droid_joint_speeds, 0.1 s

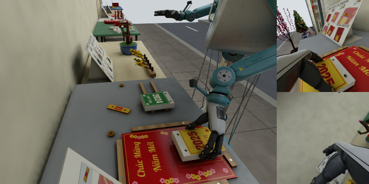R joints 34 52 -65 102 -133 -17 -84, 464 -94 340, 7 100 3, 100 -7 1, 96, tips 15 -12 123, 21 106 124, 4 106 125. L joints -47 -1 36 105 -21 -53 130, 6 561 51, 35 30 -89, 68 -73 2, 96, tips 15 14 122, 21 -97 125, 4 -97 125. Torso joints 475. Base. Camera -23 948 459, 46 -71 -54, -84 -55 0

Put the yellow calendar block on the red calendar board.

[0.00, 0.00, 0.00, 0.00, 0.00, 0.00, 0.00, 0.00, 0.000, 0.000, 0.000, 0.000, 0.000, 0.000, 0.000, 0.000, 0.000, 0.07, -0.01, -0.01, -0.11, -0.06, 0.06, 0.02, 0.16, 0.000, 0.000, 0.000, 0.000, 0.000, 0.000, 0.000, 0.000, 0.000, 0.000, 0.000, 0.000, 0.00]
